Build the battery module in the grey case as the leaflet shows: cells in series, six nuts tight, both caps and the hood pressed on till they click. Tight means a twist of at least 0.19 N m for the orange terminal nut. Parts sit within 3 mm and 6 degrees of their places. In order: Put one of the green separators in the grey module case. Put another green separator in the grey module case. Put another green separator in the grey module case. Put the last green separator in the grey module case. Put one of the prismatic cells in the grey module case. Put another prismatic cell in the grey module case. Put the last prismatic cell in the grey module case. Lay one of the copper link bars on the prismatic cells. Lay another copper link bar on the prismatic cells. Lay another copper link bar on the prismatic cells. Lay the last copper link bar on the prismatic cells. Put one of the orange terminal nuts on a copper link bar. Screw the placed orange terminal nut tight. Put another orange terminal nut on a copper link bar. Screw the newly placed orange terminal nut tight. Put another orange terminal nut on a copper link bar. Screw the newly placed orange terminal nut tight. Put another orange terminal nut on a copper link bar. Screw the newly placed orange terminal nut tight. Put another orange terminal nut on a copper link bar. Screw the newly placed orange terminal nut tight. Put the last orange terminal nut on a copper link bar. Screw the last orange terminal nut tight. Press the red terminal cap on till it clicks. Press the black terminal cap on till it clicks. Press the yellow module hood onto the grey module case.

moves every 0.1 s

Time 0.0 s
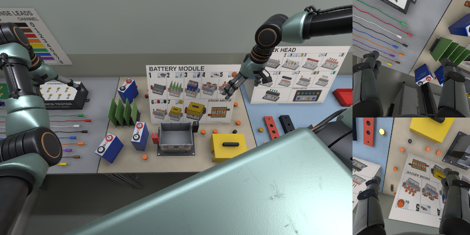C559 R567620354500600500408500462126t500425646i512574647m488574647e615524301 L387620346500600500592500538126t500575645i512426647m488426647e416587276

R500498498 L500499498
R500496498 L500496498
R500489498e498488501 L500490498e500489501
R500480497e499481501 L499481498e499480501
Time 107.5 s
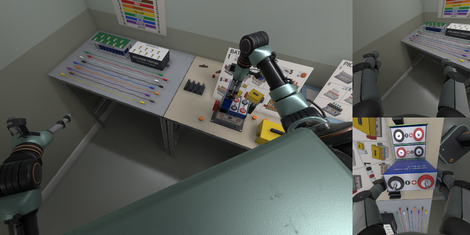C559 R567642372500600500461500408094t500444646i512554647m488554647e594602299 L388612313460537584591525532126t500575645i512426647m488426647e424624193

R499515498
R499520498
R499524498500500500500
R499527498
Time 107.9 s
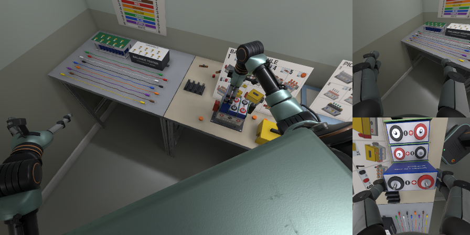C559 R567652372500600500461499408094t500443646i512554647m488554647e591605297 L388612313460537584591525532126t500575645i512426647m488426647e424624193

R499529497
R499528497t500539495i500468498m500468497
R499522497
R499514497
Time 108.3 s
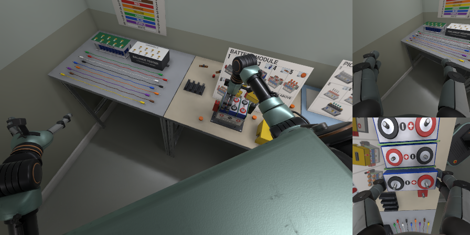C559 R567665372500600500461499408094t500443646i512554647m488554647e587609295 L388612313460537584591525532126t500575645i512426647m488426647e424624193

R499507498
R499503498
R499500498
R499499498
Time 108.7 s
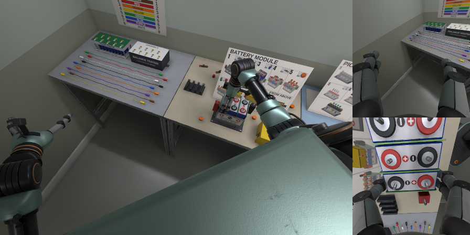C559 R567669372500600500461500408094t500443646i512554647m488554647e586610294 L388612313460537584591525532126t500575645i512426647m488426647e424624193

hold
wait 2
R499498498t500529498i500475499m500476499
Rt500510501i500492501m500492501
Rt500499500i500501500m500501500
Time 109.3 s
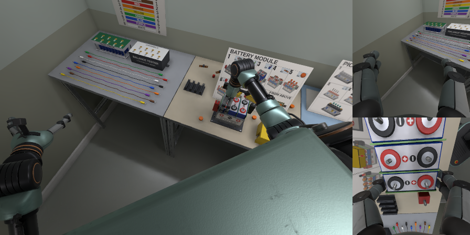C559 R567669372500600500461500408095t500442645i512554647m488554647e586610295 L388612313460537584591525532126t500575645i512426647m488426647e424624193

Rt500498500i500502500m500502500
Rt500498500i500503500m500503500
Rt500497500i500504500m500504500
R500498498t500492500i500509500m500509500
Rt500494500i500507500m500506500
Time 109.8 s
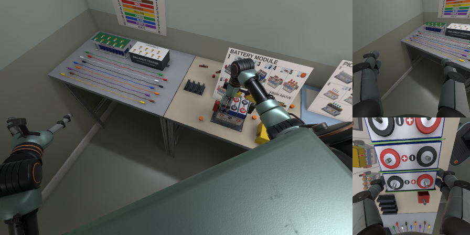C559 R567669372499600500461499408106t500437645i512560647m488560647e586610295 L388612313460537584591525532126t500575645i512426647m488426647e425624193

R501496499t500497500
R500492499t500501500
R500488499
R500486499m500501500
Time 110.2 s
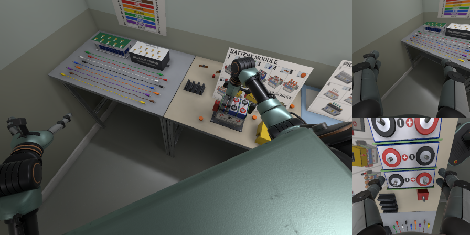C559 R567666372500600500461499408112t500434645i512564647m488563647e587610295 L388612313460537584591525532126t500575645i512426647m488426647e424624193

R500484499
R500482499
R500482499
R500481499t500505501i500496500m500497500
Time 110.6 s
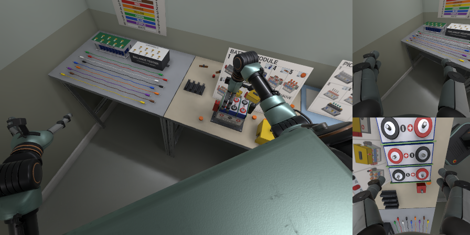C559 R567660372500600500461500408112t500435645i512564647m488564647e589608296 L388612313460537584591525532126t500575645i512426647m488426647e424624193

R500481499t500512501i500489500m500489500
R499482498500501500500t500512500i500489500
R498484495500508500500i500489500m500489500
R495486492500516500500t500505500i500489500m500489500
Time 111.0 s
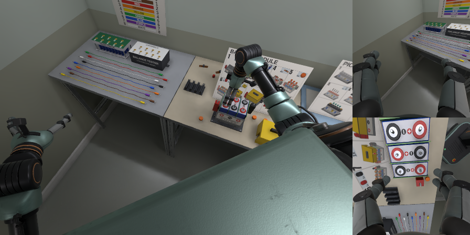C559 R567653372500600500457500410090t500447646i512553647m488553647e591606297 L388612313460537584591525532126t500575645i512426647m488426647e424624193

R493490490500522500500t500503500i500489500m500489500
R492493489500524500500t500505500i500489500m500489500
R492495487499524500500t500507500i500488500m500489500
R492496487499523500500t500509500i500488500m500488500
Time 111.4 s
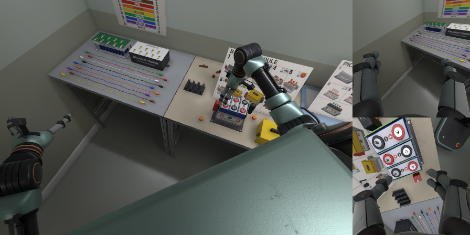C559 R564650368500600500430500429071t500452646i512540647m488540647e593606295 L388612313460537584591525532126t500575645i512426647m488426647e424624193

R491497488500524500500t500509500i500488500m500488500
R491498488500524500500t500508500i500488500m500488500
R491498487500524500500t500511500i500489500m500489500
R491498487500524500500t500512500i500494500m500494500
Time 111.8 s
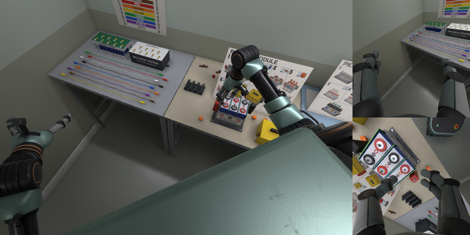C559 R560649363500600500410500457047t500462646i512526647m488526647e593607293 L388612313460537584591525532126t500575645i512426647m488426647e424624193

R491499487500525500500t500512500i500496500m500496500
R492499488500524500500t500503499i500496499m500496499
R493499489500522500500t500512496i500489497m500488497
R494499490500518500500t500503499i500498499m500498499
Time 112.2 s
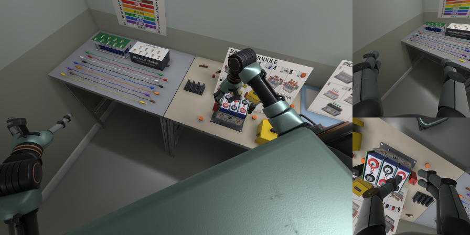C559 R557649359500600500401500490030t500473645i512519646m488520646e593609290 L388612313460537584591525532126t500575645i512426647m488426647e424624193

R495499492500514500500t500511497i500494498m500494498
R496499494500510500500t500500502i500506502m500505502
R498499497500505500500m500505501
Rm500505501
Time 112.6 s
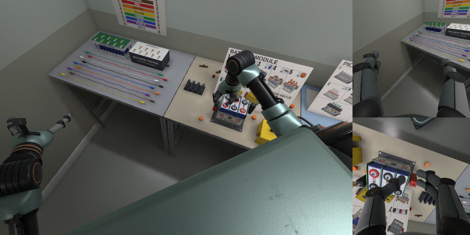C559 R555649357500600500400500505025t500478645i512520646m488520646e592610289 L388612313460537584591525532126t500575645i512426647m488426647e424624193

Ri500502500
hold
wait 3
R501500499
hold
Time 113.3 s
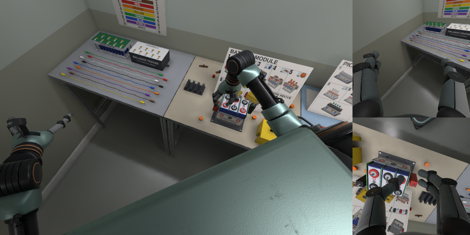C559 R555649357500600500400500505028t500477646i512522646m488522646e593610289 L388612313460537584591525532126t500575645i512426647m488426647e425624193

hold
hold
B502498502
B509493507
B520485514
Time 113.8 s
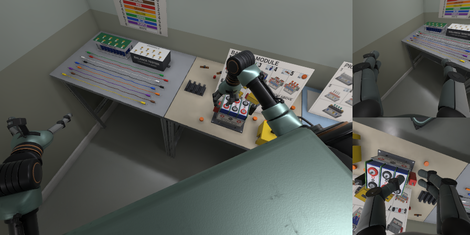C559 R555649358500600500400500505028t500477646i512522646m488522646e593610289 L388612314460536584591525532126t500575645i512426647m488426647e424624195

B531477521
B541471528
B548466533
B552463536
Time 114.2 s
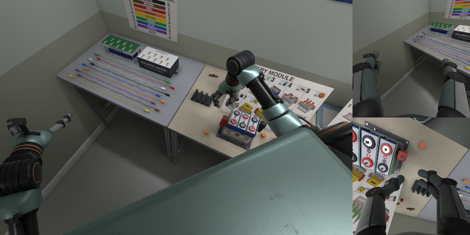C559 R555649357500600500400500505028t500477646i512522646m488522646e592610285 L388612314460537584591525532126t500575645i512426647m488426647e423624192

B554461538
B554461538
B550464535
B544468531
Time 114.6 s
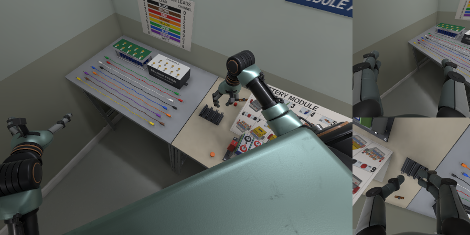C559 R555650356500600500400500505028t500477646i512522646m488522646e592610284 L388612313460537584591525532126t500575645i512426647m488426647e423624190

B538473527
R499497496 B529479521
B519486514
hold
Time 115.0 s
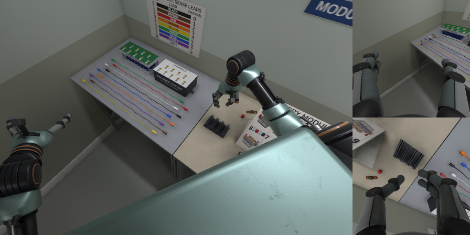C559 R555650356500600499400500505028t500477646i512522646m488522646e593609286 L388612312460537584591525532126t500575645i512426647m488426647e424624190

hold
hold
hold
hold
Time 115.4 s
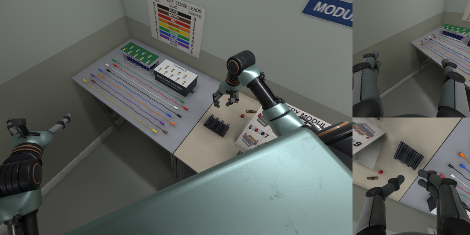C559 R556649357500600500400500505028t500477646i512522646m488522646e593610290 L389612314460537584591525532126t500575645i512426647m488426647e425624195

hold
hold
hold
hold
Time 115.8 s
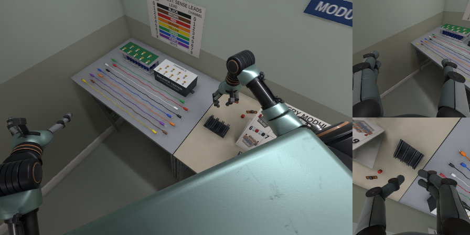C559 R555649357500600500400500505028t500477646i512522646m488522646e592610288 L388612313460537584591525532126t500575645i512426647m488426647e424624193

hold
hold
R505500506500509500500
R512501514500519500500
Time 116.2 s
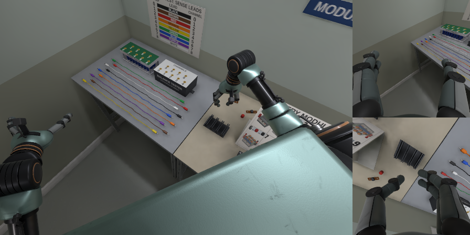C559 R557649359500600500401500513028t500477646i512522646m488522646e593610290 L388612314460537584591525532126t500575645i512426647m488426647e425624194

R519501522500530500500
R524502527500539500500
R528502531500545500500
R530502533500548499500
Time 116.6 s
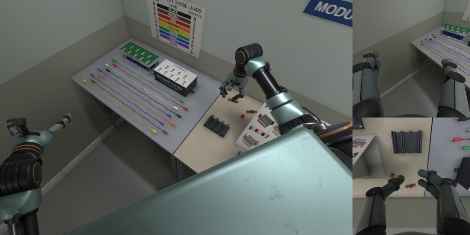C559 R567651371500600499424500565028t500477646i512522646m488522646e593605296 L388612313460537584591525532126t500575645i512426647m488426647e424624193

R530502534501548499500
R529502534501549499500
R530502535501550499500
R530502534501550500500
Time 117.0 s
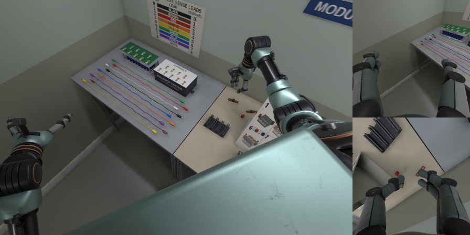C559 R580652385500600499486501599028t500477646i512522646m488522646e589601305 L388612313460537584591525532126t500575645i512426647m488426647e424624193

R527502531501545500500
R524502527501539499500
R517501520501529499500
R512500513501520499500
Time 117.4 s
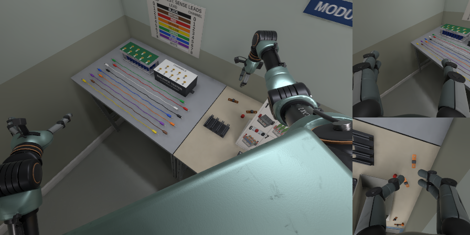C559 R589653396499600499536501593028t500477646i512522646m488522646e583593316 L388612313460537584591525532126t500575645i512426647m488426647e424624193

R506499506501510499500
hold
hold
hold
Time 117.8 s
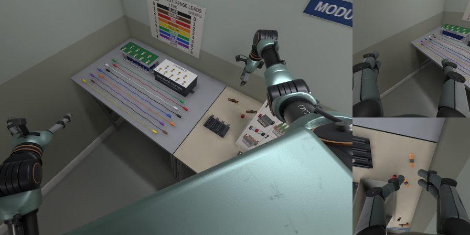C559 R590653397500600500541500591028t500477646i512522646m488522646e582591318 L388612313460537584591525532126t500575645i512426647m488426647e424624193

R500500498 L500501499
R499505499e498506501 L499506499e500507502
R499513499e498514502 L499514499e499515501
R499520499e498520502 L499521498e500521501
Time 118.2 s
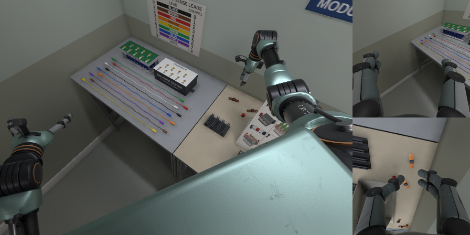C559 R590654397500600500541500591028t500477646i512522646m488522646e581590318 L388612313460537584591525532126t500575645i512426647m488426647e425623193

R500525498e497522502 L500526499e503523500
R500524498e498521501 L500525499e503522500
R500522498500501500500e498521501 L500522498e501522500
R500519498e499520501 L500520498e499522501
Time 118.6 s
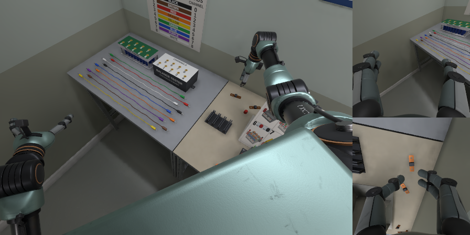C559 R590655397500600500542500591028t500477646i512522646m488522646e581590318 L388613313460537584591525532126t500575645i512426647m488426647e425623192

R500520498e498521501 L500521498e500522501
R500519498e499521501 L499520499e500522502
R499519499e499521501 L499520499e500522502
R499519499e499521501 L499520499e499521501
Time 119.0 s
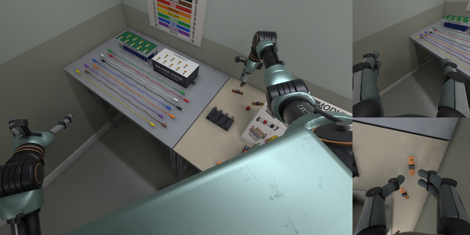C559 R590655397500600500542500591028t500477646i512522646m488522646e581590318 L388613313460537584591525532126t500575645i512426647m488426647e425623193

R500520499e498521501 L500521498e500522501
R500517498e500521501 L500518498e498522502
R500510498e501517500 L500511498e497518503
Le497510503
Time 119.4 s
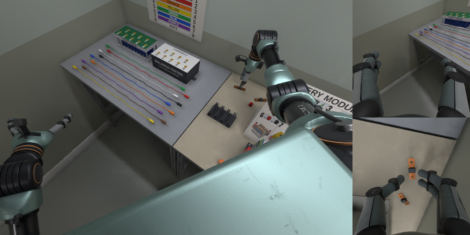C559 R590653397500600500542500591028t500477646i512522646m488522646e582590318 L388612313460537584591525532126t500575645i512426647m488426647e425624193

R500499499
hold
hold
hold
R499504499
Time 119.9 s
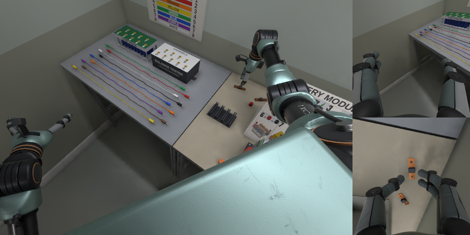C559 R590653397500600500542500591028t500477646i512522646m488522646e582591318 L388612313460537584591525532126t500575645i512426647m488426647e424624193

R500509498
R500514498
R500517498
R500517499
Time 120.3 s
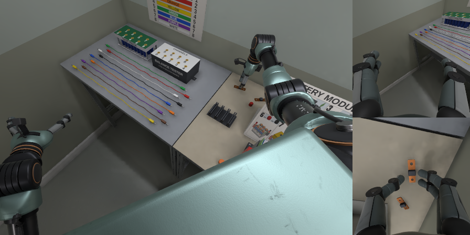C559 R590659397500600500542501591028t500477646i512522646m488522646e580591319 L388612313460537584591525532126t500575645i512426647m488426647e424624193

R500515499
R499510499
R499507498t500504500i500496500m500496500
Rt500505500i500495500
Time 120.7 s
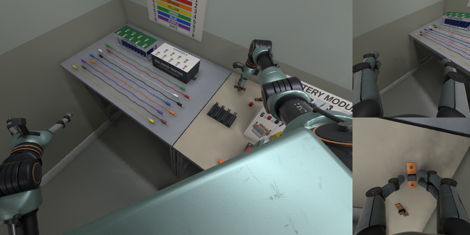C559 R590665397500600500542500591027t500478646i512521646m488521646e578591320 L388612313460537584591525532126t500575645i512426647m488426647e424624193

R500500498t500505500m500496500
Rt500505500i500495500m500495500
Rt500505500i500495500
Rt500505500i500495500m500495500
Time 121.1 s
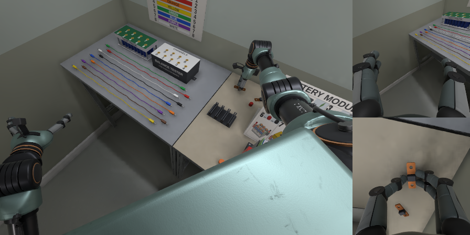C559 R590665397500600500542500591016t500483646i512516647m488516647e578591320 L388612313460537584591525532126t500575645i512426647m488426647e425624193

Rt500501500i500499500m500498500
Rt500504498i500498499m500498499
Rt500507497i500495498m500496498
Rt500509497i500494498m500495498
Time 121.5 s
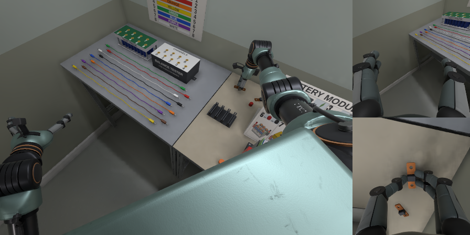C559 R590665397500600500542500591014t500484645i512515646m488515646e578591320 L388612313460537584591525532126t500575645i512426647m488426647e424624193

Rt500508497m500494498
hold
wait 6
R500498499 L500498499
R500493499e498492501 L500493499e500493501
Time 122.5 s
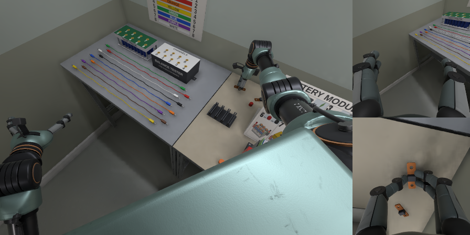C559 R590665397500600500542500591013t500485645i512514647m488515646e578591320 L388611313460537584591525532126t500575645i512426647m488426647e424624193

R500485499e499484501 L500485499e500485501
R500476498e500480500 L499478498e500479501
R500471497e501479499 L499473498e497478503
R500472498e501479499 L500473498e498478503
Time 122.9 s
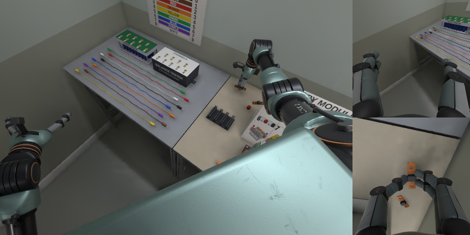C559 R591663397500600500542500591013t500485645i512514647m488515646e578592320 L388610313460537584591525532126t500575645i512426647m488426647e424625194

R499476499e499479501 L500477499e500479502
R499478499e498478501 L500479499e501480501
R500479499e498478501 L499479499e501479501
R500478498e499479501 L499479498e500479501
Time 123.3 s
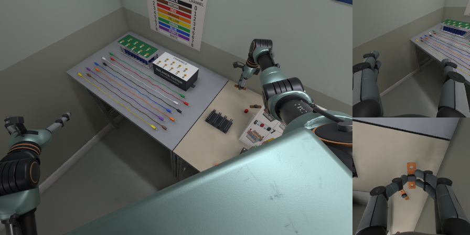C559 R591663397500600500542500591013t500485645i512514647m488515646e578592319 L388610313460537584591525532126t500575645i512426647m488426647e423625194

R500478498e499479501 L499480498e501480501
R500478498e499479501 L500479498e501480501
R499478498e498479501 L500479498e501479501
R499480499e498478501 L500481499e502479500
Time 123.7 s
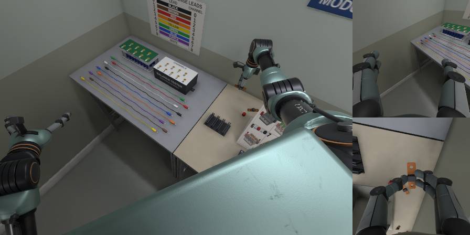C559 R590663397500600500542500591013t500485645i512514647m488515646e579592319 L388610313460537584591525532126t500575645i512426647m488426647e423625194

R499486498e496478503 L499487499e504481499
R500492498e496487503 L499493499e503489499
hold
L500499498
